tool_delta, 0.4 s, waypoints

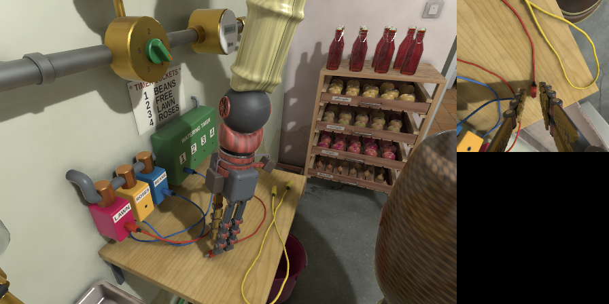R -30 420 353, -19 97 -12, 52 0 -85, 28. Camera 464, -1 52 86, 100 3 0

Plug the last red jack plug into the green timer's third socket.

R504503521501500506500
